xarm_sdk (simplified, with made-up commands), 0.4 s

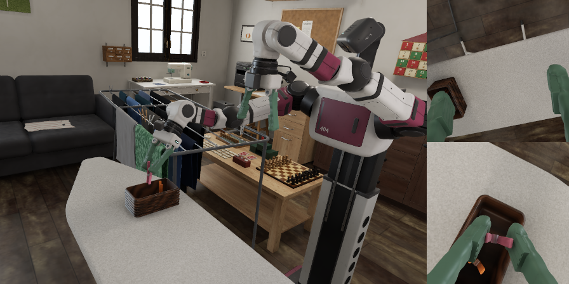R 707 -262 1019, 63 14 -76, 22 -98 0, 18. L 527 -14 1218, 0 0 -100, 0 100 0, 100. Camera 1081 482 1413, -60 -72 -34, -79 61 8
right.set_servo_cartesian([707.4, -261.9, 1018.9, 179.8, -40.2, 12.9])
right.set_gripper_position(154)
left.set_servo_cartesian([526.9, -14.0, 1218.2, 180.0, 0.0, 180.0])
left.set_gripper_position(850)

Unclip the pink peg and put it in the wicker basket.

right.set_servo_cartesian([716.4, -260.4, 969.1, 180.0, -40.1, 12.9])
right.set_gripper_position(291)
left.set_servo_cartesian([526.8, -14.0, 1218.2, 180.0, 0.0, 180.0])
